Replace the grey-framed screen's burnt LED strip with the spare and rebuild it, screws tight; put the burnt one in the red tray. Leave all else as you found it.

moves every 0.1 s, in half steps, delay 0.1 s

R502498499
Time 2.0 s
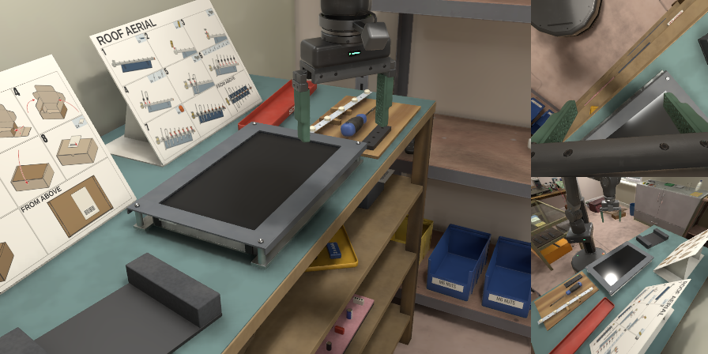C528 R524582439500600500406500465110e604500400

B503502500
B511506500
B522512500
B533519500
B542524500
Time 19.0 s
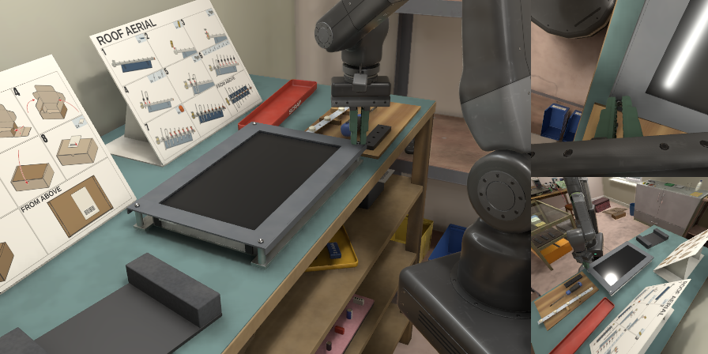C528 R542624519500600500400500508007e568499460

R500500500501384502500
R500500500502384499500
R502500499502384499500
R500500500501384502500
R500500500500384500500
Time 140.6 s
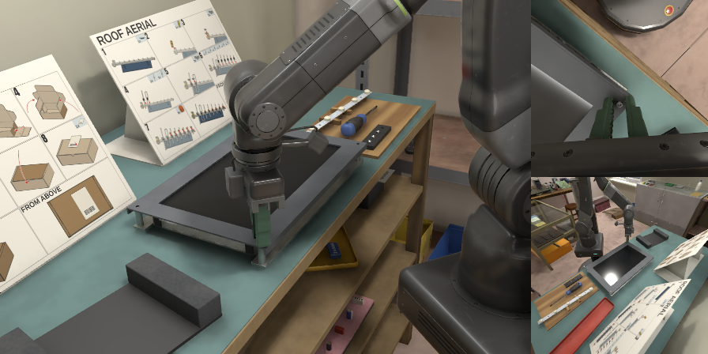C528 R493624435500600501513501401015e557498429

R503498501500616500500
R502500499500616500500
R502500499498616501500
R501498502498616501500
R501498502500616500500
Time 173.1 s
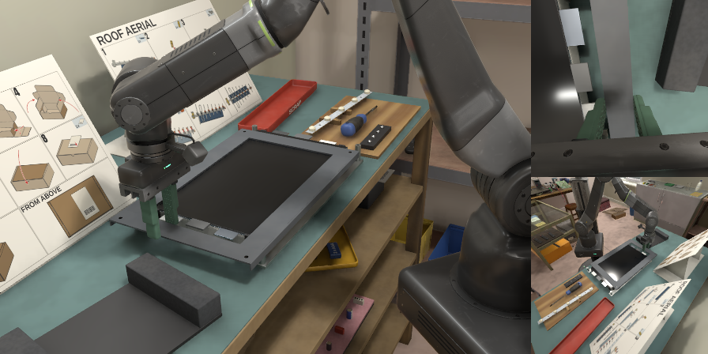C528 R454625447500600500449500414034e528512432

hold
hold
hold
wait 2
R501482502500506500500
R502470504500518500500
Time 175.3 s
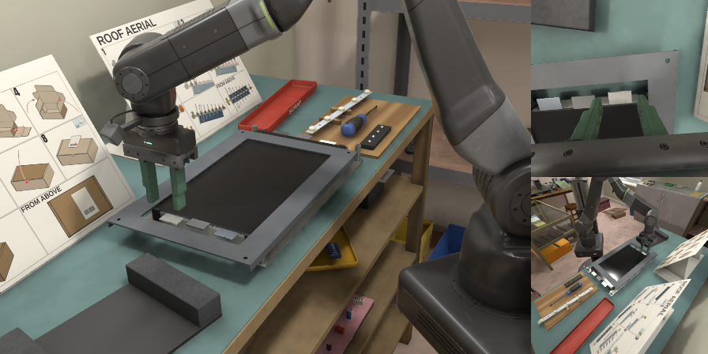C528 R455619457499600499414500551043e531510437

R500534500
R500532500
R503524501
R503514501
R502506499
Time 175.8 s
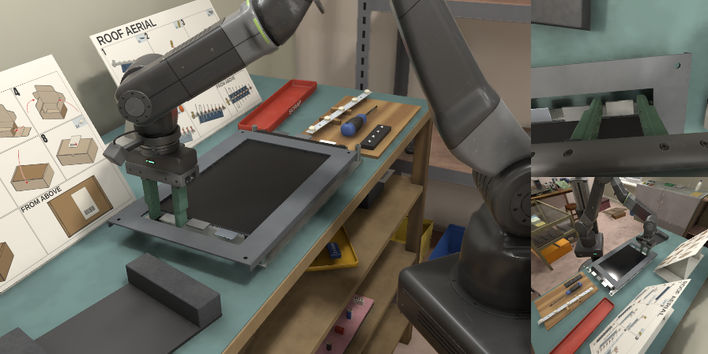C528 R455627457499600499414500550043e527513437

hold
hold
R501498502500500500460
R501498502500500500460
R502498499500500500460
R502498499501500502460
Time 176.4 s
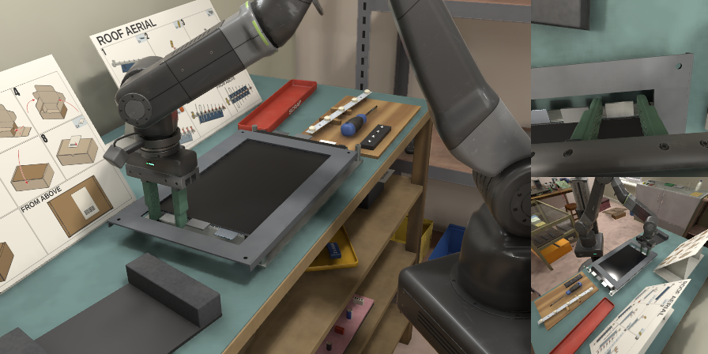C528 R455628457500600499414500550042e526513437

R502498499501500502490
R503498501501500502490
R501498502501500502490
hold
hold
R502498499
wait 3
R500486500497502504500
R501476497494502506500
R496474488494500506500
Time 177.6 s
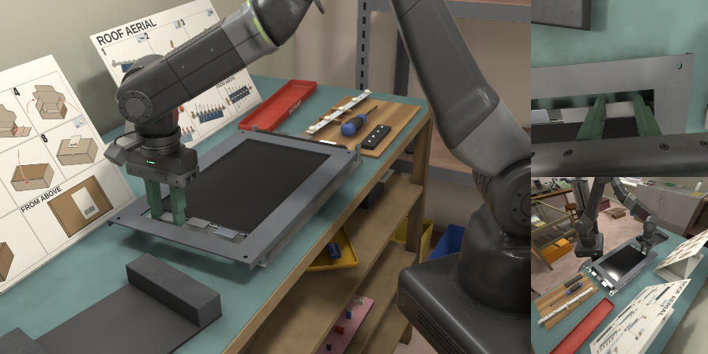C528 R455626457499600497414500550034e527513437

R488478477496500505500
R476486459
R469492442
R464496433
R464496433499500503500
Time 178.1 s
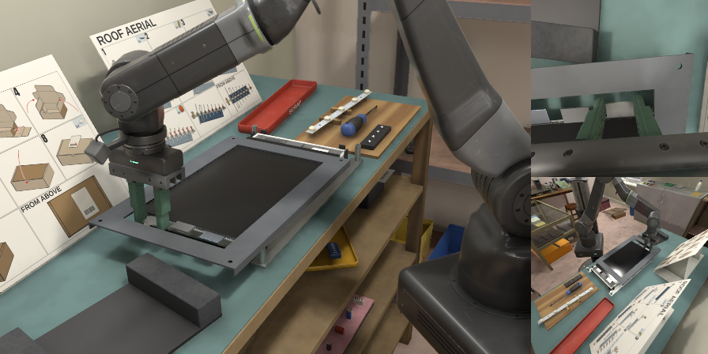C528 R449623446497600495414500551034e527513434

R462494434
R462494434
R462496434
R462496434
R462496434
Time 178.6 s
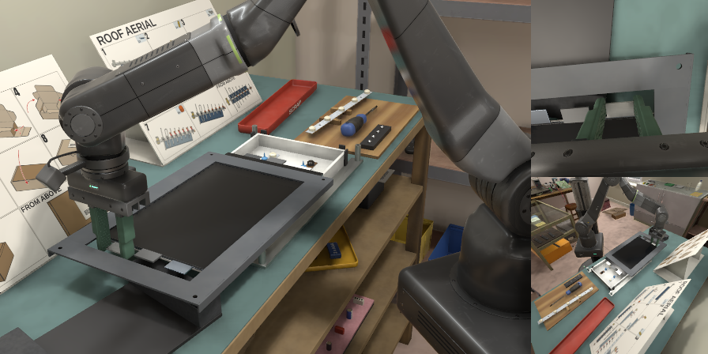C528 R438623428497600495414500551034e521517426

R462496434
R461496435
R461496435
R462496434
R462498434501500502500
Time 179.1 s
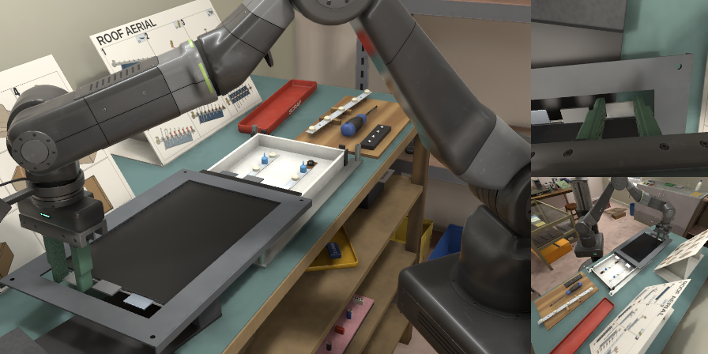C528 R429623412497600495414500551034e514524417

R462500434
R462500434
R462500434499500503500
R463500436
R470502448
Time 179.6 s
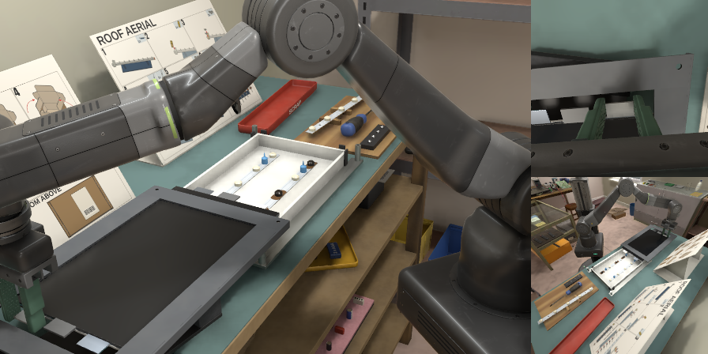C528 R418623394498600497414500551034e507535407

R476504460499500503500
R487508480501500502500
R495510491502500499510
R500504500500500500508
hold
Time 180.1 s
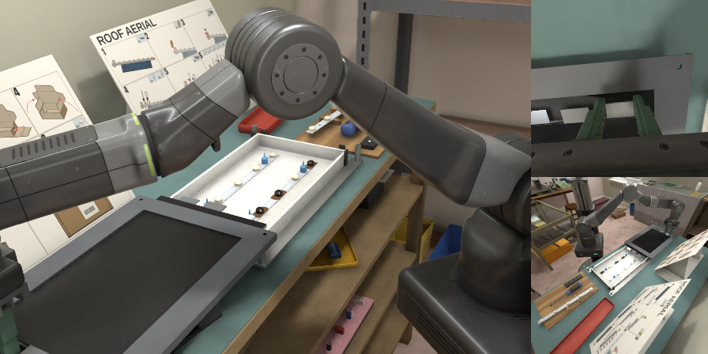C528 R413626384499600499414500551034e502544401

hold
hold
hold
hold
hold
R501482502
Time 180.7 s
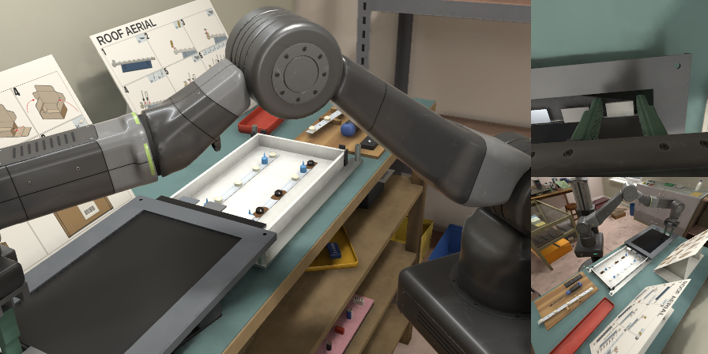C528 R413626384499600498414500551042e502544402

R501460502
R506444506
R517448516
R541466542
R565486570502500499480
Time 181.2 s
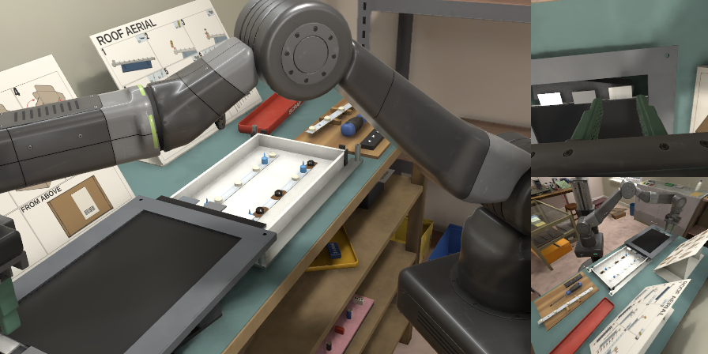C528 R415615387499600498414500551042e505540403

R578494583
R582498585
R582500585
R581500588
R580498586
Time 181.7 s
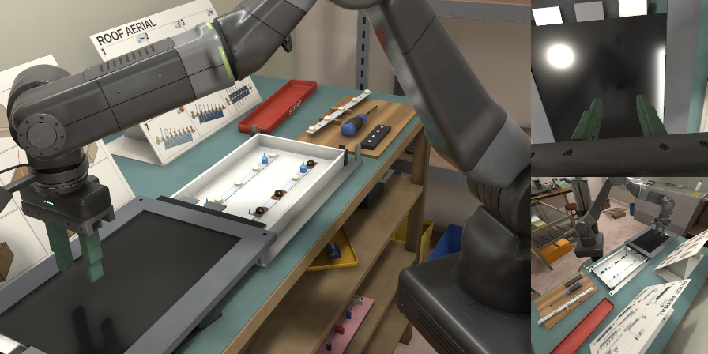C528 R434614407499600499414500550042e520520415

R582498585
R582498585
R582498585502500499500
R582498585
R582498585
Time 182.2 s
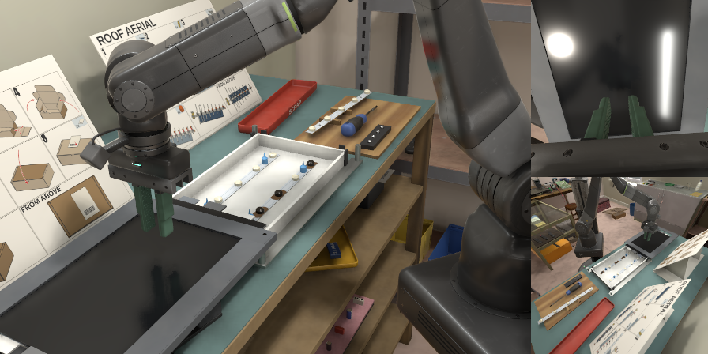C528 R458614433499600499414500551022e536508426

R582500585
R580502586
R578512583502500499500
R574524578
R561536563
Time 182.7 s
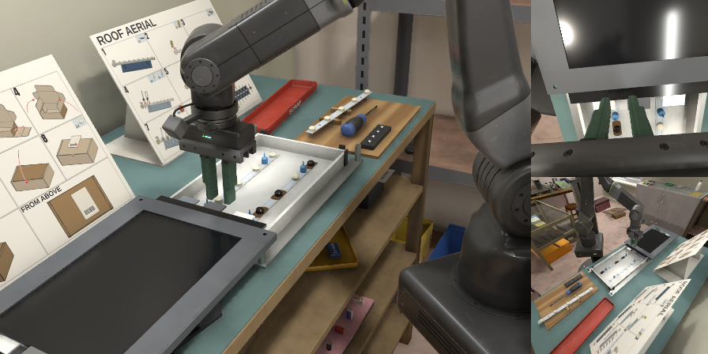C528 R480616456499600499414500551022e549501435

R544542544
R526534527
R515520515
R508508507
hold
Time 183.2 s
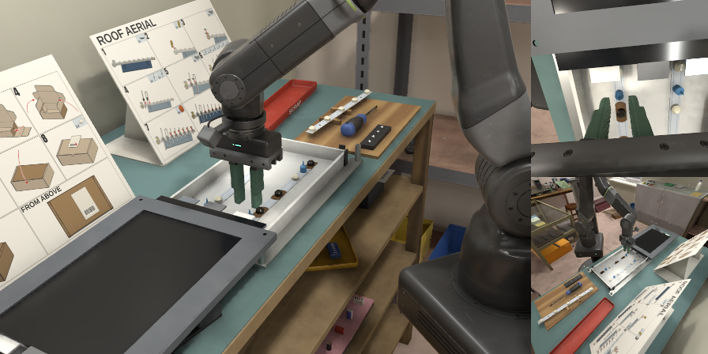C528 R488625465499600500414500551022e549501439

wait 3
R503512501
R503524501
R500530500
R500528500
R503522501
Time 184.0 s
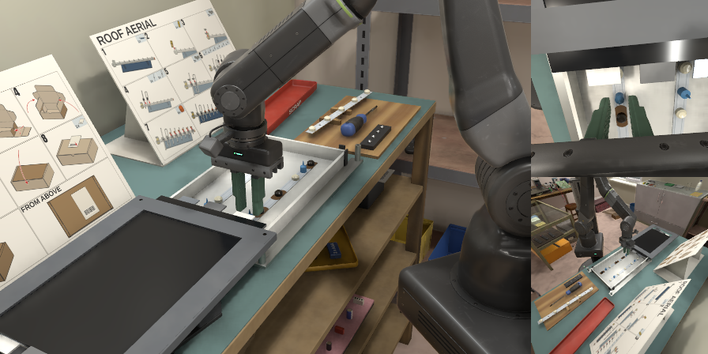C528 R488629465500600500414500551022e546503440

R503512501
hold
R502500499
R502500499500500500494
hold
hold
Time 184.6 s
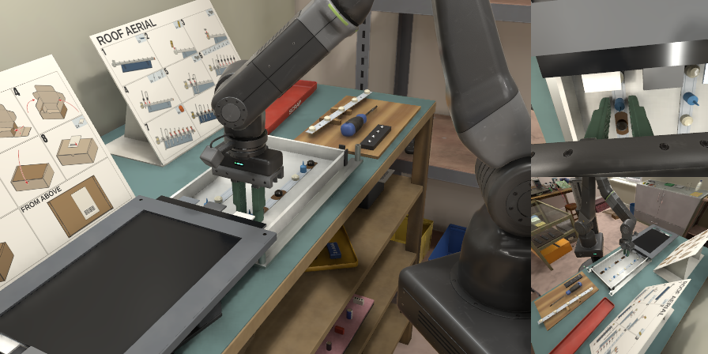C528 R488633465500600500414500551022e543504440

hold
hold
R503498501500500500494
hold
R503498501500500500496
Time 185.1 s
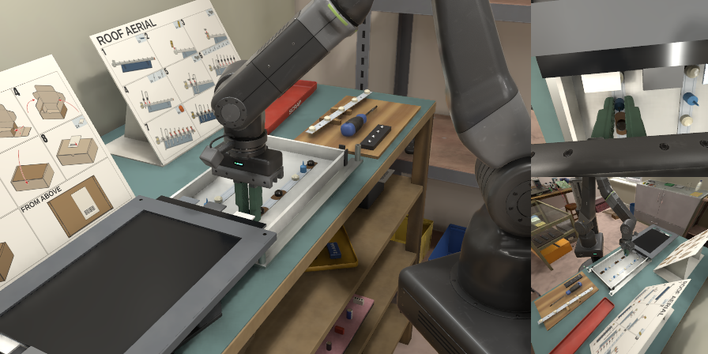C528 R488633465500600500414500551012e543504440

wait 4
R503490501
R503484501
R503478501
R503476501
hold
hold
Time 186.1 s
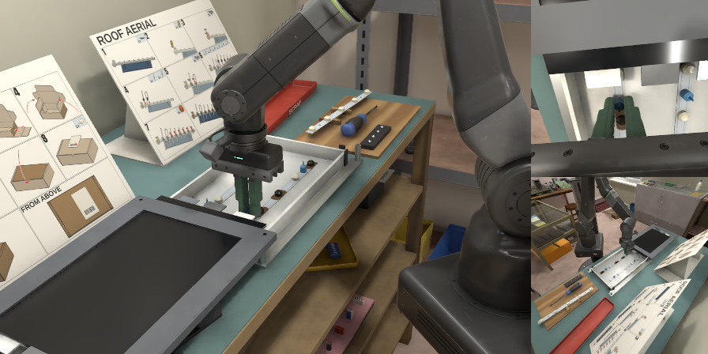C528 R488629465500600500414500551012e546503440

R500500500
hold
R498498501
R486500508
R475500516
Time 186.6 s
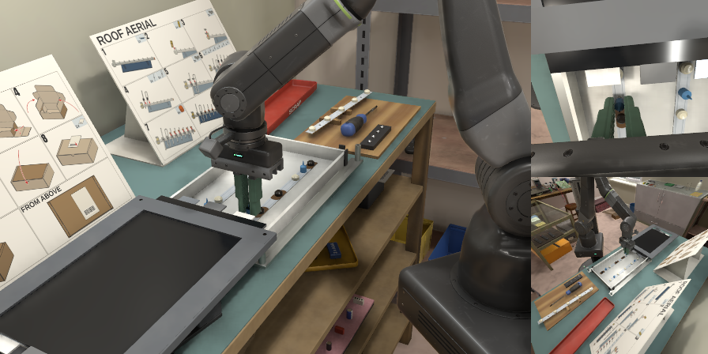C528 R488629465500600500414500551012e546503440

R470502521
R470504521
R480510513
R492514506
R498514501
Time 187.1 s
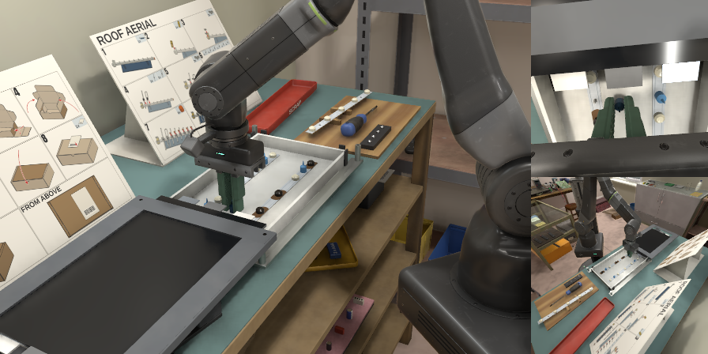C528 R481630469500600500414500551012e539506442

R500510500500500500510
hold
hold
hold
hold
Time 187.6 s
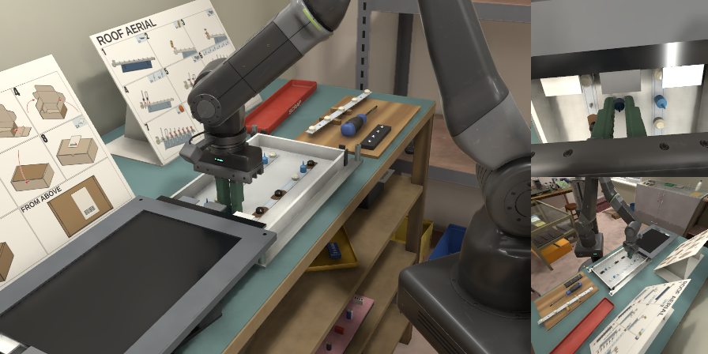C528 R480633469500600500414500551013e537507443

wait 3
R503482501
R507466505
R522466524
R542476548
R559486568
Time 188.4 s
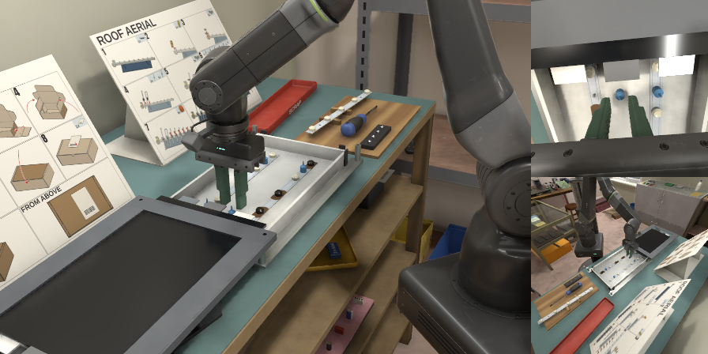C528 R482628472500600500414500550022e542505443

R568492577
R573494581
R573496581
R570496580
R567496578
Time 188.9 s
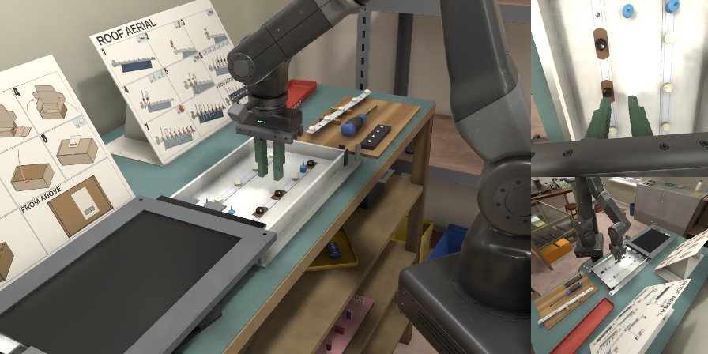C528 R498626490500600499414500551022e551502451

R558496566
R548498551
R531498533
R517498518
R506498508
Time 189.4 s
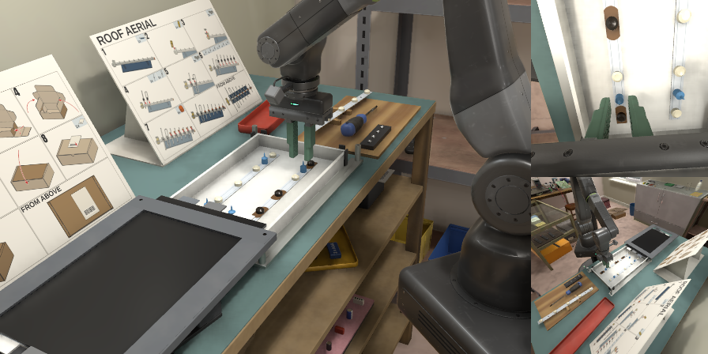C528 R513625508500600499414500551022e556502457

hold
hold
hold
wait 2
R501500497
hold
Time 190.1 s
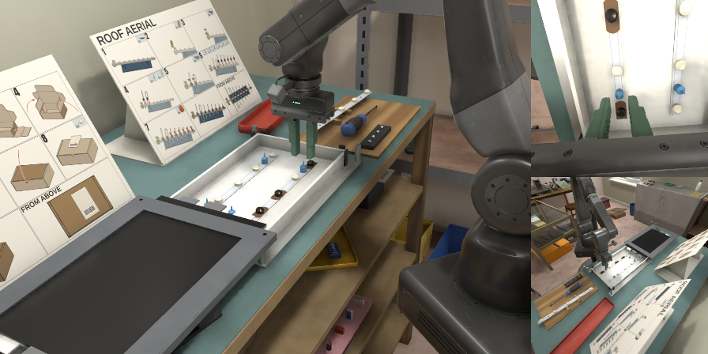C528 R514625509500600500414500551022e556502458

hold
hold
R502510499
R502522499
R502530499
R502530499
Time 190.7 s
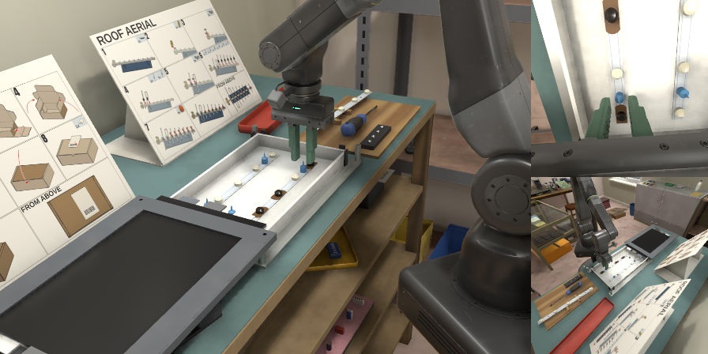C528 R514628509500600500414500551022e554502459

R502522499
R500512500
hold
hold
R502498499501500502494
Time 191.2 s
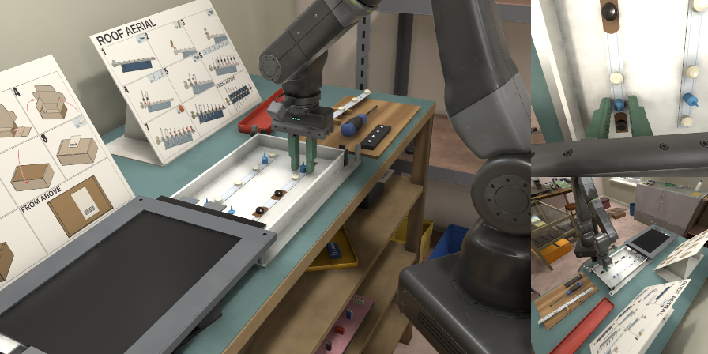C528 R514633509500600500414500551022e551504461

hold
hold
hold
R502498499500500500494
hold
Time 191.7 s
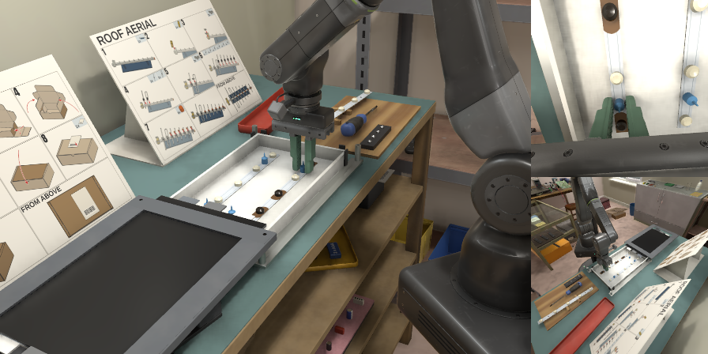C528 R514633509500600500414500551012e551504461

R502498499500500500496
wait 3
R502492499
R502484499
R502478499
R502476499
R503482501
R503482501
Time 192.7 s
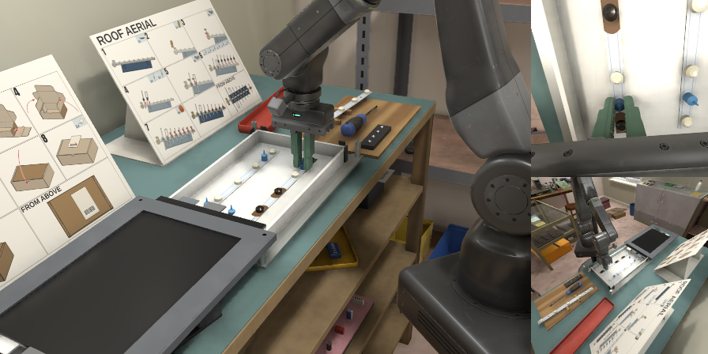C528 R514630509500600500414500551012e553503460

hold
hold
hold
R503496501
R503500501
